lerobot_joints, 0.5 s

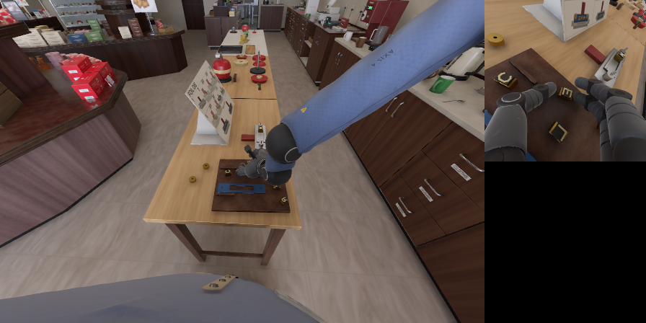R joints 118 8 -125 140 -46 -53 -117, 583 126 862, 62 45 -64, 74 -61 29, 32, tips 0 -28 177, 15 26 178, -15 27 178. Torso joints 554. Camera 131 19 1369, 65 19 -74, 28 -96 0
{"j1.pos": 118.0, "j2.pos": 7.8, "j3.pos": -124.7, "j4.pos": 140.0, "j5.pos": -45.9, "j6.pos": -52.6, "j7.pos": -117.2, "grip.pos": 21, "thumb_x.pos": 0.0, "thumb_y.pos": -28.2, "thumb_z.pos": 177.1, "index_x.pos": 15.2, "index_y.pos": 26.3, "index_z.pos": 177.8, "middle_x.pos": -15.2, "middle_y.pos": 26.9, "middle_z.pos": 177.6, "t1.pos": 554.3}

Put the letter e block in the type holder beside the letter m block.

{"j1.pos": 117.8, "j2.pos": 8.0, "j3.pos": -124.7, "j4.pos": 139.8, "j5.pos": -45.8, "j6.pos": -52.3, "j7.pos": -117.6, "grip.pos": 21, "thumb_x.pos": 0.0, "thumb_y.pos": -28.0, "thumb_z.pos": 176.0, "index_x.pos": 15.2, "index_y.pos": 26.6, "index_z.pos": 177.8, "middle_x.pos": -15.2, "middle_y.pos": 26.9, "middle_z.pos": 177.6, "t1.pos": 554.4}
